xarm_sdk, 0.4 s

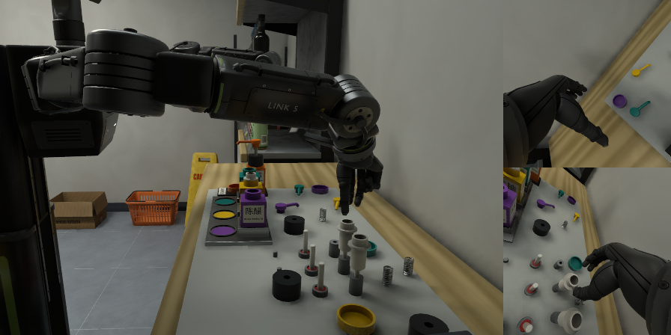R 573 -401 1007, 0 0 -100, 69 73 0, 40, tips 12 12 105, 20 65 105, 5 65 105, -8 34 55, -18 33 50. L 662 129 1092, 1 0 -100, -92 40 0, 81, tips 13 10 103, 18 -89 104, 3 -90 105, -11 -90 102, -24 -88 86. Base. Camera 275 -942 1217, 21 95 -24, 98 -22 0
right.set_servo_cartesian([573.0, -400.8, 1007.2, 179.9, 0.0, 136.5])
right.set_gripper_position(425)
right.move_thumb(12.3, 12.4, 104.8)
right.move_index(20.1, 65.2, 105.5)
right.move_middle(5.3, 65.3, 105.4)
right.move_ring(-8.4, 33.9, 55.4)
right.move_little(-18.3, 33.2, 49.8)
left.set_servo_cartesian([661.9, 129.3, 1092.1, -179.7, 0.2, -113.3])
left.set_gripper_position(850)
left.move_thumb(12.7, 10.3, 103.3)
left.move_index(17.7, -89.0, 104.3)
left.move_middle(3.3, -89.5, 105.2)
left.move_ring(-10.5, -90.1, 102.1)
left.move_little(-23.6, -87.9, 85.7)
base.move(0.0, 0.0, 0.0)

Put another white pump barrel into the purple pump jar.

right.set_servo_cartesian([572.2, -400.7, 990.3, 179.9, 0.0, 136.5])
right.set_gripper_position(421)
right.move_thumb(12.4, 12.4, 104.8)
right.move_middle(5.2, 65.0, 105.6)
right.move_ring(-8.4, 34.0, 55.9)
right.move_little(-18.3, 33.5, 49.3)
left.set_servo_cartesian([661.9, 129.4, 1092.1, -179.7, 0.2, -113.3])
base.move(0.0, 0.1, 0.0)
